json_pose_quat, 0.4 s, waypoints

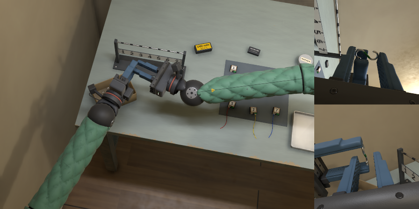R 847 -1 223, 77 63 -2, 63 -77 0, 24. L 849 16 230, 63 -77 0, -6 -5 100, 37. Camera 215 231 1393, 37 -18 -91, -39 -92 3
{"right": {"position": [0.847, -0.001, 0.223], "rotation": [0.235, -0.673, -0.240, -0.659], "gripper": 0.024}, "left": {"position": [0.849, 0.016, 0.230], "rotation": [0.657, 0.674, 0.212, 0.264], "gripper": 0.037}}

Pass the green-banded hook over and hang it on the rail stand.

{"right": {"position": [0.846, -0.001, 0.222], "rotation": [0.235, -0.673, -0.239, -0.660], "gripper": 0.000}, "left": {"position": [0.850, 0.016, 0.229], "rotation": [0.657, 0.673, 0.216, 0.260], "gripper": 0.031}}
